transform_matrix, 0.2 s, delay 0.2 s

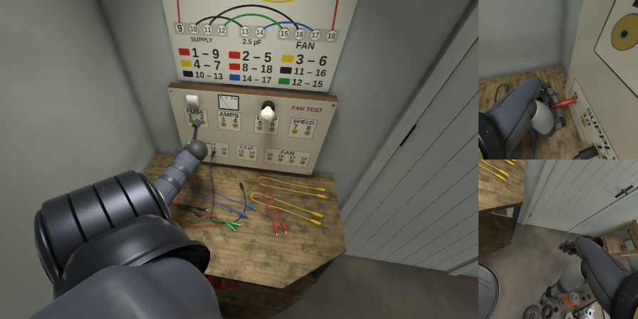R 361 -192 160, -14 -6 -99, 98 10 -14, 96, tips 15 -12 123, 21 106 124, 4 106 125, -13 107 122, -28 104 102. L 367 673 89, 51 28 -81, 64 -76 14, 3, tips 18 -34 106, 19 -60 108, 6 -44 74, -10 -40 66, -21 -39 60. Base. Head 49 46. Camera 103 62 728, 46 53 -72, 76 -65 0
right matrix: -0.108 0.985 -0.137 0.361 0.993 0.101 -0.058 -0.192 -0.043 -0.143 -0.989 0.160; gripper: 0.096; thumb: 0.015 -0.012 0.123; index: 0.021 0.106 0.124; middle: 0.004 0.106 0.125; ring: -0.013 0.107 0.122; little: -0.028 0.104 0.102
left matrix: 0.578 0.636 0.512 0.367 0.589 -0.759 0.278 0.673 0.565 0.141 -0.813 0.089; gripper: 0.003; thumb: 0.018 -0.034 0.106; index: 0.019 -0.060 0.108; middle: 0.006 -0.044 0.074; ring: -0.010 -0.040 0.066; little: -0.021 -0.039 0.060
base: 0.000 0.000 0.000
head: 0.860 0.799

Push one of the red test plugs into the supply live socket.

right matrix: -0.108 0.985 -0.137 0.360 0.993 0.101 -0.058 -0.193 -0.043 -0.142 -0.989 0.160
left matrix: 0.578 0.636 0.511 0.366 0.589 -0.759 0.278 0.673 0.565 0.141 -0.813 0.090; gripper: 0.001; thumb: 0.018 -0.037 0.106; index: 0.019 -0.056 0.108; middle: 0.006 -0.044 0.075; ring: -0.010 -0.040 0.067
head: 0.857 0.798
